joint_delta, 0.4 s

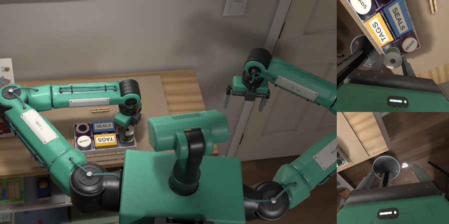R joints 117 52 -93 121 -66 97 -110, 452 -217 304, 0 0 -100, 0 -100 0, 110. L joints 87 46 -91 124 86 -89 141, 459 168 104, 0 0 -100, 89 -46 0, 51. Torso joints 640. Base. Camera -623 136 1570, 63 -6 -78, 3 -99 10

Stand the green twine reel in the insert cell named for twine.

L464496481493454524500498 B500500500
